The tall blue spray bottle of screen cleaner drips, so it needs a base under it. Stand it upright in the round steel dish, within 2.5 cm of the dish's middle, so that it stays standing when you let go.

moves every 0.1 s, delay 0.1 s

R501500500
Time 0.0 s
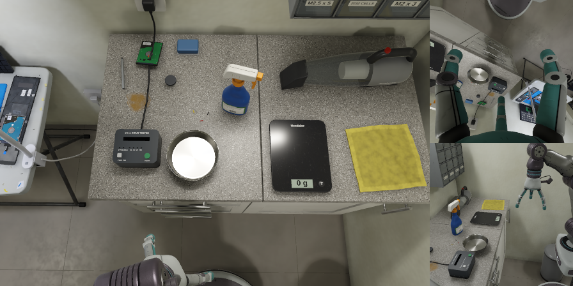C572 R480642232500600499400500501119t500431623i559534623m441534623e493615186

R503501504502504501500
R505503509506510502500
R508506520510517504500
R512511532514523505500
R516515540516527507500
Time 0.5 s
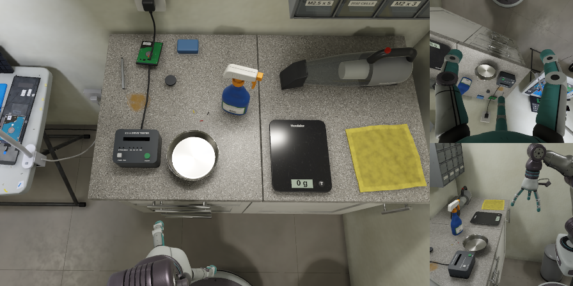C572 R481645239498599510402496519119t500431623i559534623m441534623e494615185

R517517542517528508500
R517517541518528509500
R518518541518528510500
R518519540518527512500
R518521540518526513500
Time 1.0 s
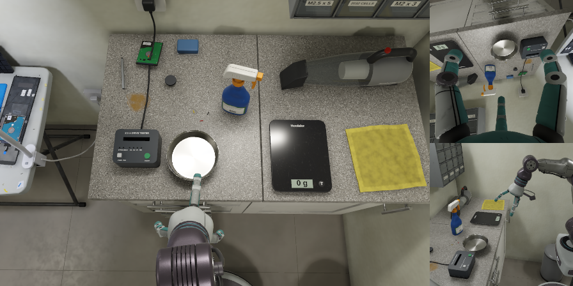C572 R489654262496591542426469559119t500431623i559534623m441534623e497614182

R518521540518525514500
R517522540518524515500
R517522539518524517500
R516523539518523518500
R516523539519521519500
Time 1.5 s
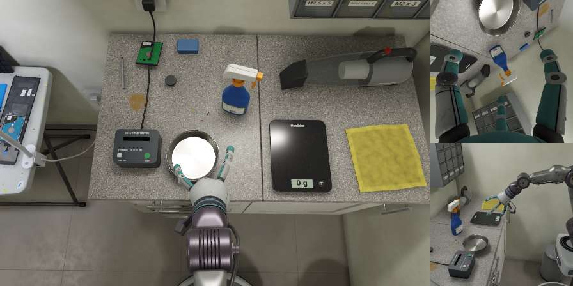C572 R497665283499572569470434569119t500431623i559534623m441534623e499615187

R516524539519519520500
R516524539519518521500
R515525539519516522500
R514525539519515523500
R513525540520513524500
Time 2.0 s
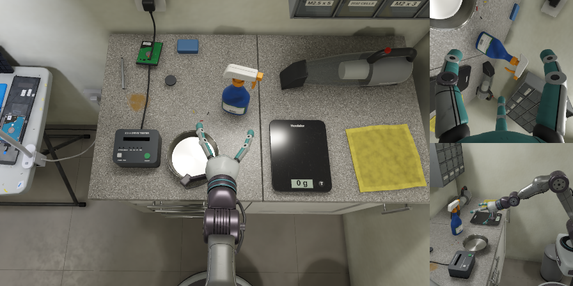C572 R505678305504546589520412544119t500431623i559534623m441534623e500622203

R512524540520511524500
R512524540520509525500
R510522538517507522500
R508519534513504516500
R506514526508502509500
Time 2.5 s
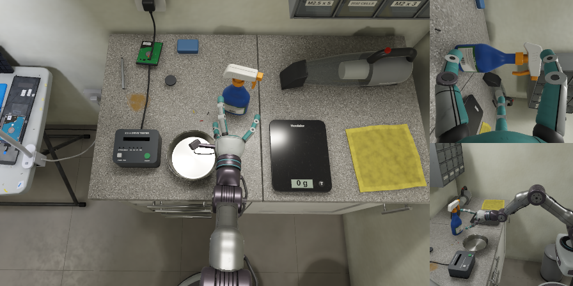C572 R511689327507517598560421509119t500431623i559534623m441534623e503642225

R503509516504501504500
R502504508
hold
hold
hold
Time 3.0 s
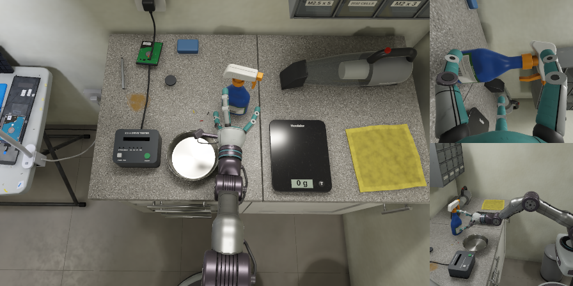C572 R512693334508512599565424504119t500431623i559534623m441534623e504652231

hold
hold
R501498499
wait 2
R501500499
R501503502
R501507505501500500500
R501512508502500500500
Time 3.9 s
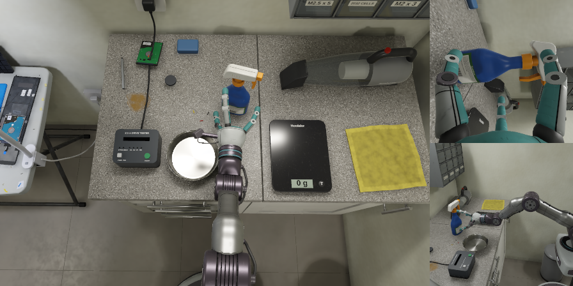C572 R512693334508512599565424504119t500431623i559534623m441534623e504652231

R501514512503500500500
R501513515
R501511516
R502508515501500500500
R502505514
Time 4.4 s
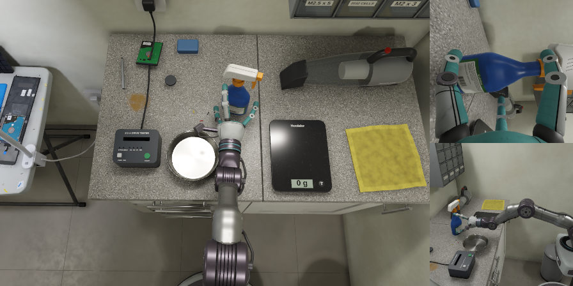C572 R512700342507509599565424502119t500431623i559534623m441534623e504664236

R502502510
R501500506
hold
hold
hold
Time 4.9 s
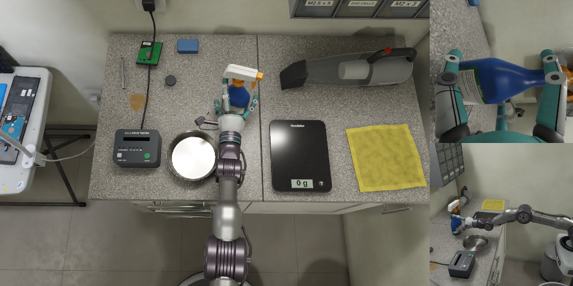C572 R512701347507509599565424502119t500431623i559534623m441534623e504672238

Rt500511500i490494500m510494500
Rt500512500
Rt500511500i491495500m509495500
Rt500507499i491495499m509495499
Rt500506500i491495500m505497500
Rt500505500i491495500m498501500
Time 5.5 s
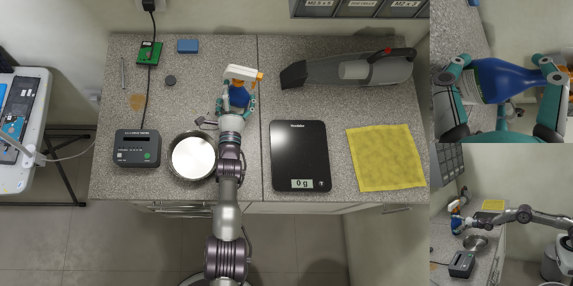C572 R512701347507509599565424502098t500445623i548528624m451528623e504672238

Rt500493500i490494500
R501499499i490494500
Ri490494500
Rt500507501i496498500m505497501
Rt500519500i487492497m518490501
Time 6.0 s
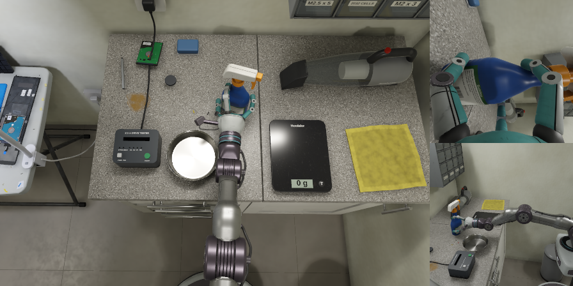C572 R512701347507508599565424502092t500440623i534520623m449529623e504672238

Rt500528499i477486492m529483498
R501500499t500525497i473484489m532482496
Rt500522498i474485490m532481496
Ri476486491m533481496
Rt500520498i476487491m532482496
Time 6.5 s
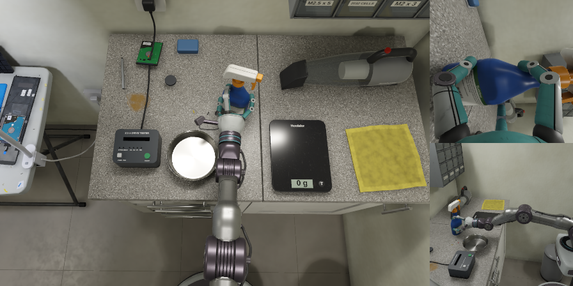C572 R512701347507508599565424502079t500452624i530517623m453527624e504672238

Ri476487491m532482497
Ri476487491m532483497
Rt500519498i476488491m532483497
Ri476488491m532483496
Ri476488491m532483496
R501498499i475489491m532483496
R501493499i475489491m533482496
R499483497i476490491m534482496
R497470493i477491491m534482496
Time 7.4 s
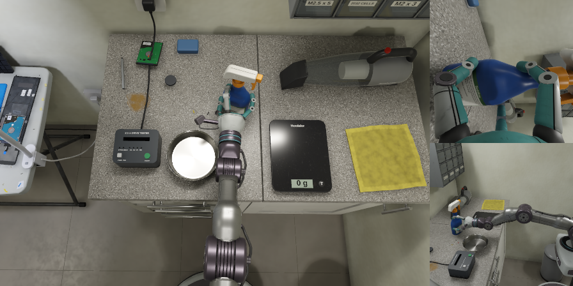C572 R512700347507509599565424502075t500456623i528516622m451528623e504671238

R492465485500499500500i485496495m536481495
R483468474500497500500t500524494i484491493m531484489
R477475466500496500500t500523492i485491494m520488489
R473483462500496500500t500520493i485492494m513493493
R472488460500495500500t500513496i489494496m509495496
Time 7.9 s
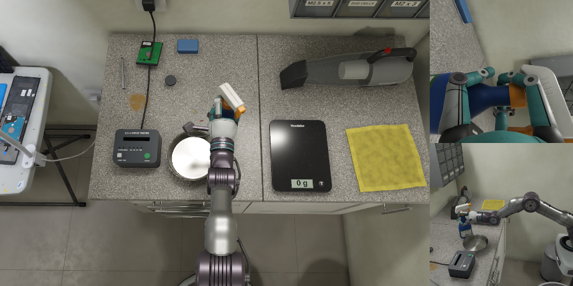C572 R504685335503509600564424505004t500485617i499500612m491505615e501651231

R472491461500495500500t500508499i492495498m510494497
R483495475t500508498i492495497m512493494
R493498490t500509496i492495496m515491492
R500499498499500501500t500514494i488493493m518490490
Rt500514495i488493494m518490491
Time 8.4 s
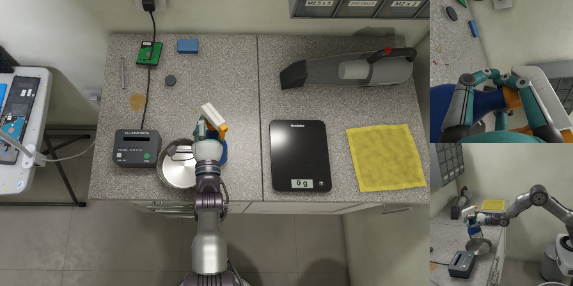C572 R494683322497508600564424508006t500490619i494496613m490506618e497640223

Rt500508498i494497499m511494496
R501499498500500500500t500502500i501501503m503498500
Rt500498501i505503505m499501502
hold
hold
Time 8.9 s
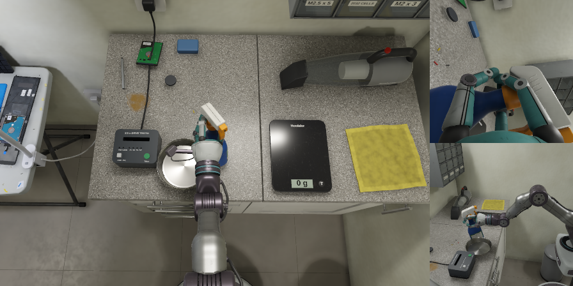C572 R494683322497508600564424508009t500488622i495497618m487508622e497640223

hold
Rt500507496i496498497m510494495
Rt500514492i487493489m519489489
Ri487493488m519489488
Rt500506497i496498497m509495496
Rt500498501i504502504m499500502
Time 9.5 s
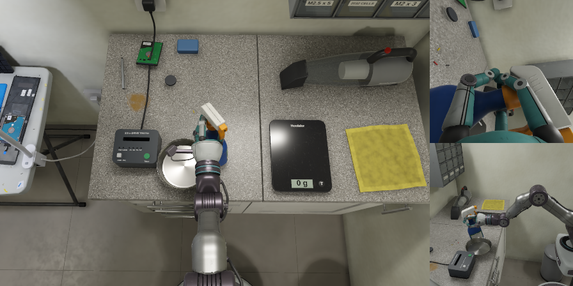C572 R494683322497508600564424508006t500490621i494497617m489506620e497640223

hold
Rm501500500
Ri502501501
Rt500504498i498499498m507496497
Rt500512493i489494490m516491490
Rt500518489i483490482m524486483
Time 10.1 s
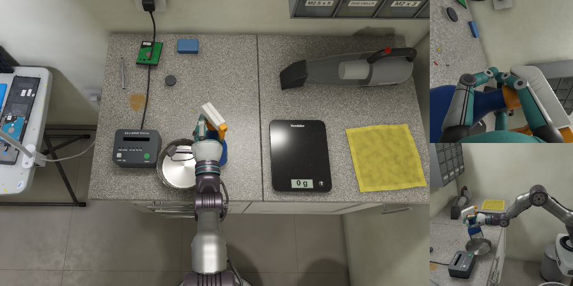C572 R494683322497508600564424508009t500488622i496498619m486508622e497640223

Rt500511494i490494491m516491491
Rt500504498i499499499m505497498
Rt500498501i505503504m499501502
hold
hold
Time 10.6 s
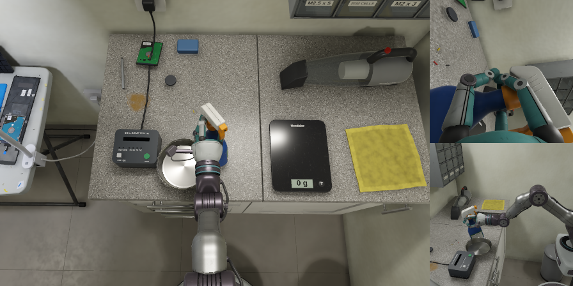C572 R494683322497508600564424508008t500489621i494497617m488507621e497640223

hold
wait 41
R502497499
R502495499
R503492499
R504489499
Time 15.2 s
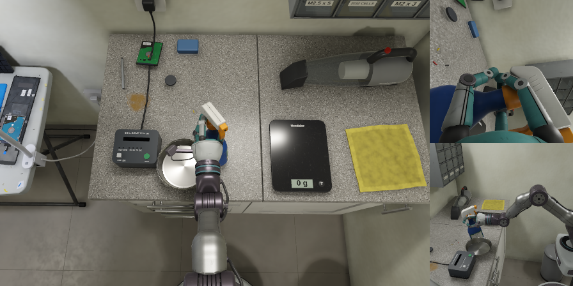C572 R494682323497508600564424508009t500488622i496497618m486508622e497640223

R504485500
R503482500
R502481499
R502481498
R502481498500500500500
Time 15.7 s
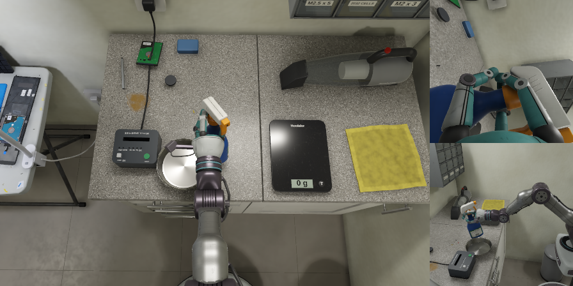C572 R495675323498508600564424508009t500488622i496498619m486508622e497636220

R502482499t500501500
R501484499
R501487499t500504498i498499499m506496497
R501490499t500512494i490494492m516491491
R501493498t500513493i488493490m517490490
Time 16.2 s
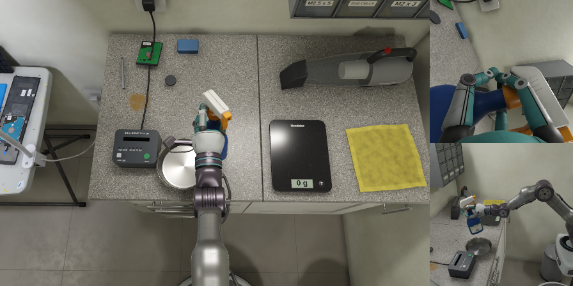C572 R495667323498507600565424507008t500488622i496498619m487507622e497633217

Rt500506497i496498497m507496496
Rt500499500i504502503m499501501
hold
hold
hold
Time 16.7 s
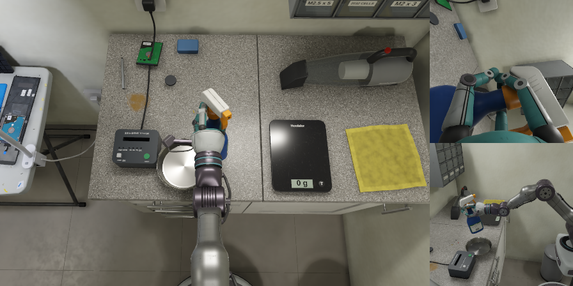C572 R495666323498507600565424507008t500488622i495497619m487507621e497632217

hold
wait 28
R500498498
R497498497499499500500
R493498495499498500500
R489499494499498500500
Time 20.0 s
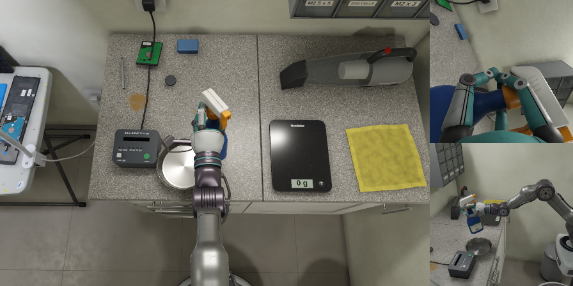C572 R494666323497507600565424508008t500488622i496498619m487507622e497632216

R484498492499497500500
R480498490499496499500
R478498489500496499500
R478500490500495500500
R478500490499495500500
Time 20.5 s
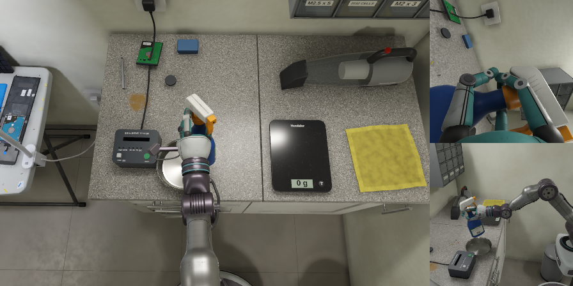C572 R485666319491508599564424512008t500488622i496498619m487507622e494630214

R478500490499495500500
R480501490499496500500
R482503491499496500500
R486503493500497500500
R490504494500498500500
